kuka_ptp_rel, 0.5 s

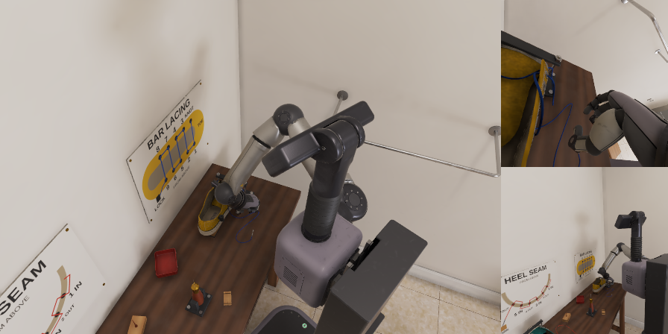R joints 119 15 42 116 106 78 10, 378 -100 71, 10 3 -99, -29 -96 -6, 14, tips 14 21 91, 14 58 91, 5 37 62, -8 34 55. Torso joints 746. Base. Camera -161 426 1098, 48 -49 -73, -71 -71 0

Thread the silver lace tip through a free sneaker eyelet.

PTP_REL {A1 -5.72, A2 1.61, A3 1.32, A4 -5.92, A5 16.03, A6 -2.27, A7 18.81}
